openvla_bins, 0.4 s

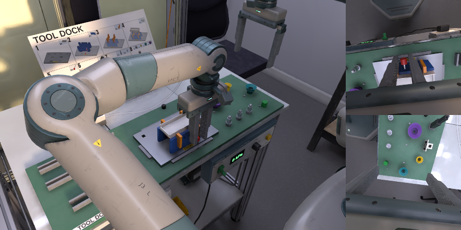R 271 -201 913, -2 76 65, -61 -52 60, 128. L 73 63 777, -1 76 65, -79 39 -47, 27. Base. Camera 1485, 2 -76 -65

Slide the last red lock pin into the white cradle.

128 128 128 128 128 128 255 92 111 103 128 128 128 53 128 128 128
